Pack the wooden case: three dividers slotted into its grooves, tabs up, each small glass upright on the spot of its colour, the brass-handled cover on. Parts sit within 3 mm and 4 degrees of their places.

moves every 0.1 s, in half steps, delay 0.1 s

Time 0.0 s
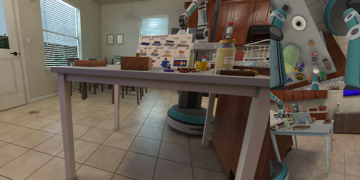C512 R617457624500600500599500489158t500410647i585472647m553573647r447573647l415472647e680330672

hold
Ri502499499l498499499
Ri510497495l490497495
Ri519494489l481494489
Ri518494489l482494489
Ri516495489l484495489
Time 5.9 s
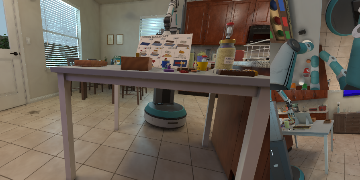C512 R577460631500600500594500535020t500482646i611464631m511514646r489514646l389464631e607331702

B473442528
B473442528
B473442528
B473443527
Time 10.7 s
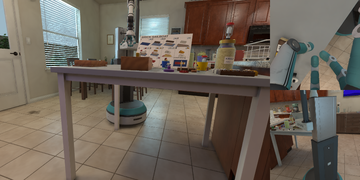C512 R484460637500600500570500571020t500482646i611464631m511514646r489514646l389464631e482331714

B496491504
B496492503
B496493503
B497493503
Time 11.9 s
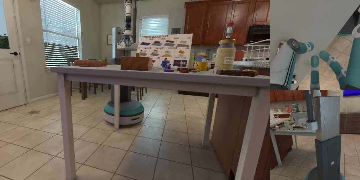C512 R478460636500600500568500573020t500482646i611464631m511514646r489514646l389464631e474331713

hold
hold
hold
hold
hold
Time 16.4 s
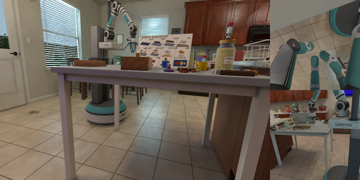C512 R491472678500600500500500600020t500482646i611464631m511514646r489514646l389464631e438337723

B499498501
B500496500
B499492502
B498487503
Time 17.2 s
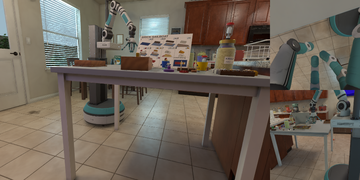C512 R487473672500600500498500600020t500482646i611464631m511514646r489514646l389464631e433337718

B495470506
B495467507
B494464508
B493460508
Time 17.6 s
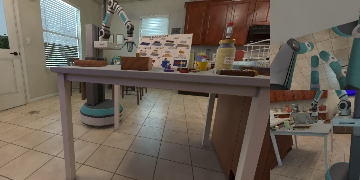C512 R481473661500600500496500600020t500482646i611464631m511514646r489514646l389464631e425337704

B492457508
B492455509
B491452510
B491449511
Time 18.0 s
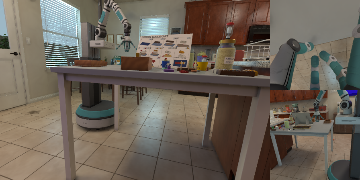C512 R474473648500600500494500600020t500482646i611464631m511514646r489514646l389464631e418337692

B491447511
B490445511
B490442512
B489440512
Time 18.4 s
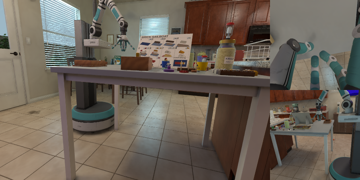C512 R465473630500600500490500600020t500482646i611464631m511514646r489514646l389464631e408337673

B489438513
B489437513
B489435513
B488434513
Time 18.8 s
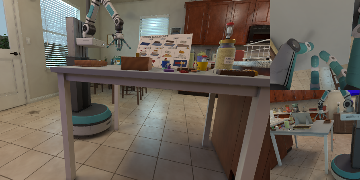C512 R456473609500600500486500599020t500482646i611464631m511514646r489514646l389464631e397337650

B488433514
B488432514
B488431514
B488431514
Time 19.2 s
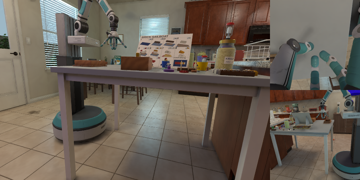C512 R445473583500600500482500598020t500482646i611464631m511514646r489514646l389464631e384337618

B488430515
B488430515
B488430514
B488430514
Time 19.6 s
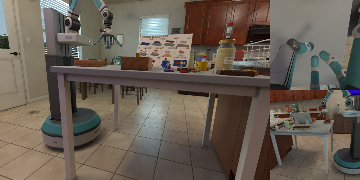C512 R438473562500600500478500597020t500482646i611464631m511514646r489514646l389464631e376337598

B488430514
B488431514
B488432514
B489433514
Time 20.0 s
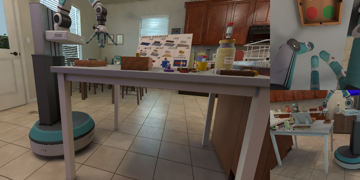C512 R430473538500600500474500596020t500482646i611464631m511514646r489514646l389464631e367337570

B489434514
B489436513
B489437513
B489439513
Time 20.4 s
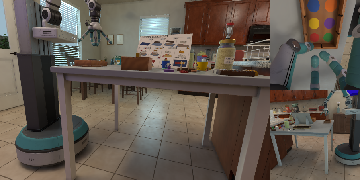C512 R424473514500600500470500595020t500482646i611464631m511514646r489514646l389464631e360337544

B489441512
B490443511
B490444511
B491447511
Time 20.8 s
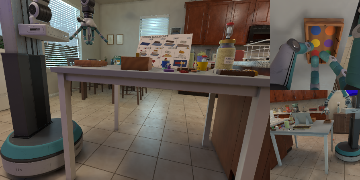C512 R420473493500600500466500594020t500482646i611464631m511514646r489514646l389464631e354337520

B491450511
B492452510
B492455509
B492458509
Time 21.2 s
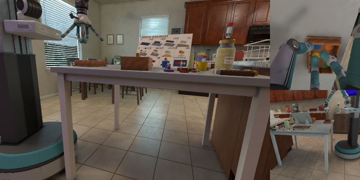C512 R416473475500600500463500593020t500482646i611464631m511514646r489514646l389464631e350337500

B493461508
B494464507
B494467507
B494470506
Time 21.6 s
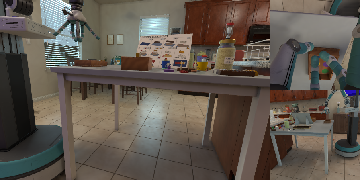C512 R414473460500600500461500592020t500482646i611464631m511514646r489514646l389464631e346337481

B495474505
B496477505
B497481504
B497484503
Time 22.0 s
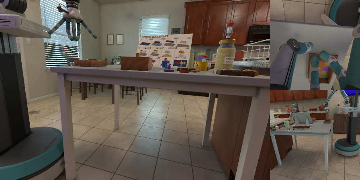C512 R413473452500600500459500591020t500482646i611464631m511514646r489514646l389464631e345337473

B498488502
B498492502
B499496501
B500497502
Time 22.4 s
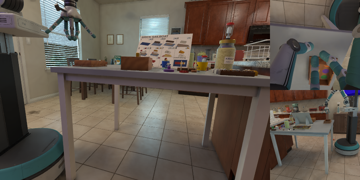C512 R412473448500600500459500591020t500482646i611464631m511514646r489514646l389464631e344337468

B500492509
B499483521
B499473534
B499464544
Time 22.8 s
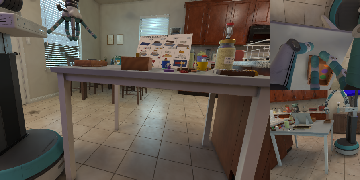C512 R414473449500600500455500589020t500482646i611464631m511514646r489514646l389464631e344337466

B499456554
B500449562
B500444569
B501441574
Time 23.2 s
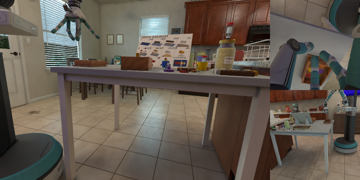C512 R418473450500600500440500580020t500482646i611464631m511514646r489514646l389464631e347337455

B501439576
B501439576
B500441574
B500444571
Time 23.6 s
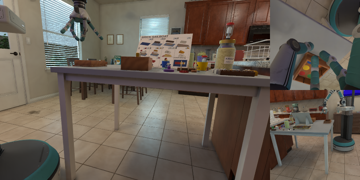C512 R423473453500600500424500564020t500482646i611464631m511514646r489514646l389464631e353337442

B500448565
B500454557
B500462547
B500471537
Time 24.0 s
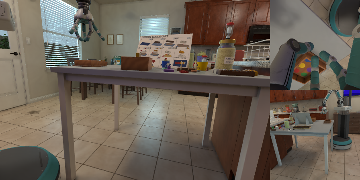C512 R428473456500600500413500549020t500482646i611464631m511514646r489514646l389464631e360337432

B499481525
B499490513
hold
hold
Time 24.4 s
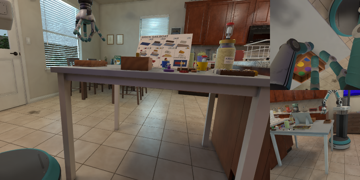C512 R429473458500600500410500543020t500482646i611464631m511514646r489514646l389464631e364337428

hold
hold
hold
hold
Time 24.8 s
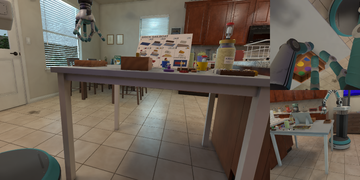C512 R428473458500600500410500543020t500482646i611464631m511514646r489514646l389464631e364337429

B503495500
B508487500
B513478500
B518470500
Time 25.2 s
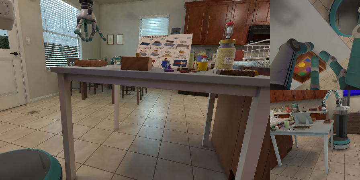C512 R432472457500600500410500543020t500482646i611464631m511514646r489514646l389464631e367337428

B522463500
B525457500
B528451500
B531447500
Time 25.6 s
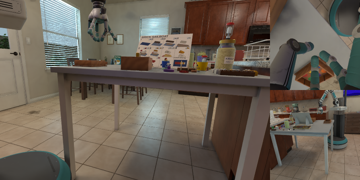C512 R451473451500600500410500543020t500482646i611464631m511514646r489514646l389464631e384337422

B534444500
B535442500
B535441500
B534442500
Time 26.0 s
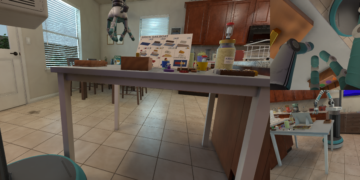C512 R479473443500600500410500543020t500482646i611464631m511514646r489514646l389464631e411337414

B532444500
B530448501
B528452501
B525458500
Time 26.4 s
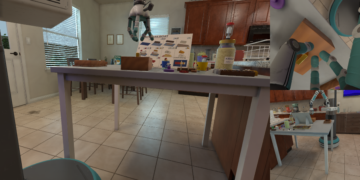C512 R505473434500600500410500543020t500482646i611464631m511514646r489514646l389464631e438337406

B521464500
B517472500
B513479500
B507488500
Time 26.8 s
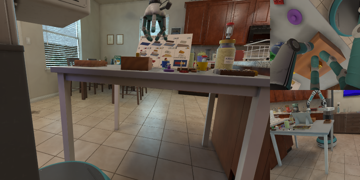C512 R522473429500600500410500543020t500482646i611464631m511514646r489514646l389464631e456337401

B503494499
B505490495
B511476490
B517462485
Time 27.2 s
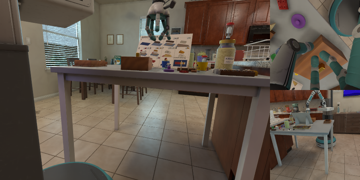C512 R526472427500600500410501544020t500482646i611464631m511514646r489514646l389464631e461337399

B521453481
B522451480
B520456481
B516466485
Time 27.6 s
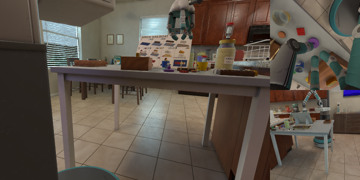C512 R551473411500600500413500549020t500482646i611464631m511514646r489514646l389464631e481337388

B510480491
hold
hold
hold
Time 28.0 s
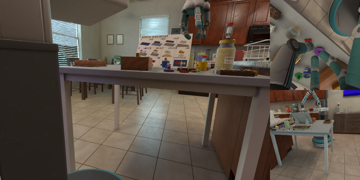C512 R559473405500600500414500551020t500482646i611464631m511514646r489514646l389464631e492336381

hold
hold
hold
hold
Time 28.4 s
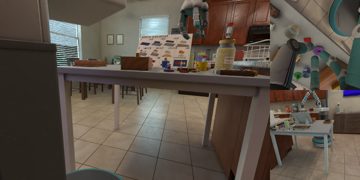C512 R558473405500600500414500551020t500482646i611464631m511514646r489514646l389464631e491337382

hold
R501504515500498500500
R507512536500496500500
R514520569500492500500
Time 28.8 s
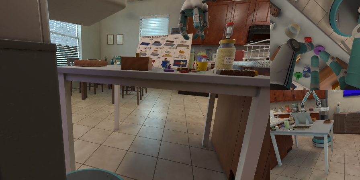C512 R559473408500600500413500550020t500482646i611464631m511514646r489514646l389464631e492337383

R518530596500488500500
R521536611500488500500
R521536618502486499500
R521536618502486499500
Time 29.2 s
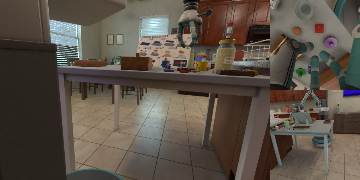C512 R563480429500600499410500543020t500482646i611464631m511514646r489514646l389464631e500344393

R521536616502486499500
R522532607502488499500
R519528593502490499500
R513518565504492499500
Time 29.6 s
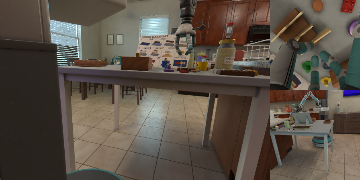C512 R568488454500600499406500534020t500482646i611464631m511514646r489514646l389464631e507356407

R507510538
R503502514502498499500
hold
hold
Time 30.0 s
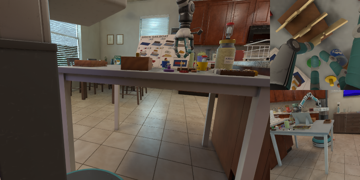C512 R569491462500600500405500530020t500482646i611464631m511514646r489514646l389464631e509361413

hold
hold
hold
R501498497
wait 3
R498510494
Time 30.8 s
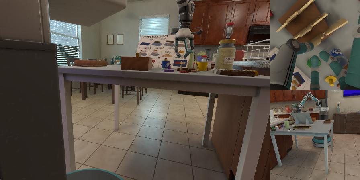C512 R569491462500600500405500531020t500482646i611464631m511514646r489514646l389464631e509361413

R498522494t500501500m499500500r501499500
R500528494t500505500m497497500r503497500
R501526496
R499520498t500505500m498496500r503496500
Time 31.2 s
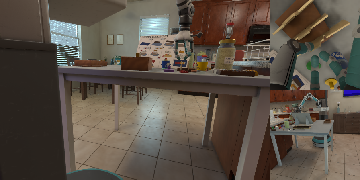C512 R569495461500600500405500531018t500484647i611464631m510514646r490514646l389464631e510363414

R499514498t500505500m497496500r503496500
R499508496t500505500m497496500r503496500
Rt500505500m497496500r503496500
Rt500505500m497496500r503496500
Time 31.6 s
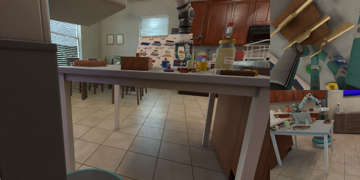C512 R569499461500600500405500531006t500491647i611464631m507509647r493509647l389464631e512366415

Rt500501499r501499499
R499498498t500505497i501500499m497496497r503496497l499500499
Rt500509494i498501502m494493494r506493494l502501502
R499496498t500512492i494502505m493491492r508491493l506502505
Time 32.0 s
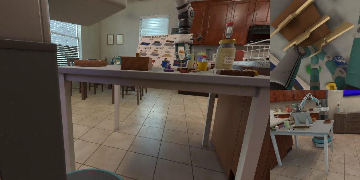C512 R569498461500600500405500531004t500491647i611464631m507508648r493508647l389464631e512365415

R499484498i493502506l507502506
R496468499t500511493i493502506m493492494r507491494l507502506
R480448503i494502505l506502505
R461434510
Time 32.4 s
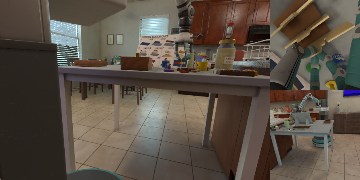C512 R569495461500600500405500531002t500493646i605466636m506508646r494508647l395466636e510364414

R433430520
R408436529500498500500
R393448534
R388458536
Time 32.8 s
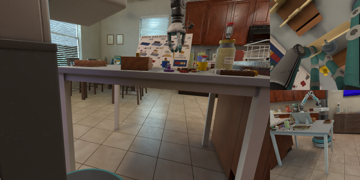C512 R555481466500600500405500530002t500493646i600468640m506508647r494508647l400468640e499352412

R386466537
R386474537503500501500
R385478535
R383480536
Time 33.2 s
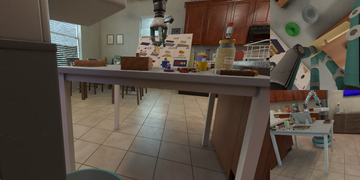C512 R527474476501600501405501530002t500493646i600468640m506508647r494508647l400468640e482343411

R382486538500498500500
R382494538
R383502536503500501500
R385508535
